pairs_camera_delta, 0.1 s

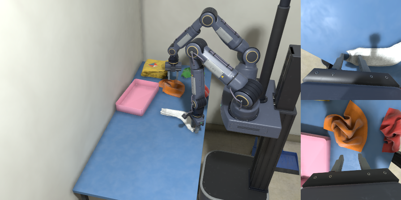R 160 -156 1883, 3 80 61, 99 4 -10, 46. L 274 177 1649, 0 74 67, -33 -63 70, 44. Base. Camera 1159, -3 -80 -60

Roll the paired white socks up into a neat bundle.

R: position x=+0 y=+0 z=+0 | L: position x=+0 y=+0 z=+2 rotation rx=+0.3 ry=-0.2 rz=+0.3 grip=-1 | base forward=+0 left=+0 turn_left=+0.0
